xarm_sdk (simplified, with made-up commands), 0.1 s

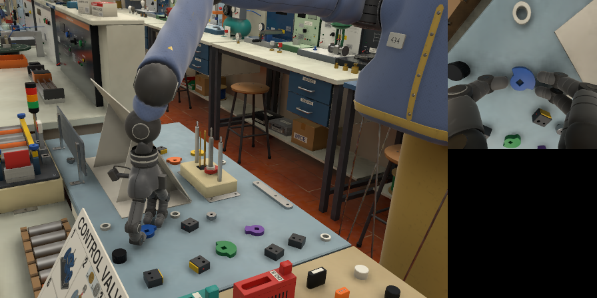R 917 -45 5, 0 0 -100, -68 -73 0, 49, tips 0 -37 160, 15 35 161, -15 35 161. Base. Camera 1208 801 567, -47 -80 -37, -87 49 3
arm.set_servo_cartesian([916.9, -44.7, 4.6, 179.8, 0.1, -43.0])
arm.set_gripper_position(274)
arm.move_thumb(0.0, -36.6, 159.6)
arm.move_index(15.2, 34.9, 160.9)
arm.move_middle(-15.2, 35.2, 160.9)
base.move(0.0, 0.0, 0.0)

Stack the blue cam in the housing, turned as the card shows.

arm.set_servo_cartesian([917.0, -44.7, 4.7, 179.9, 0.0, -43.0])
arm.set_gripper_position(220)
arm.move_thumb(0.0, -32.2, 158.6)
arm.move_index(15.2, 30.4, 159.9)
arm.move_middle(-15.2, 30.7, 159.9)
